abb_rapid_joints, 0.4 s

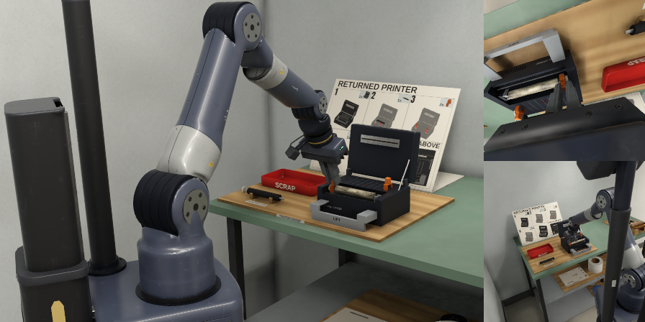R joints -34 39 83 -3 34 7, 536 309 96, 35 20 -91, -48 88 1, 10. Torso joints 487. Base. Camera -187 -1214 608, 29 92 -26, 95 -32 -5
MoveAbsJ [-33.6,39.1,82.8,-3.1,34.3,7.3], vmax, fine, tool0;
g_MoveTo 9.6;
Set_torso [486.9];
Set_base [0.0,0.0,0.0];

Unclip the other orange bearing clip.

MoveAbsJ [-33.6,38.7,82.5,-3.0,34.9,7.2], vmax, fine, tool0;
g_MoveTo 0.0;
Set_base [-0.1,0.0,0.0];
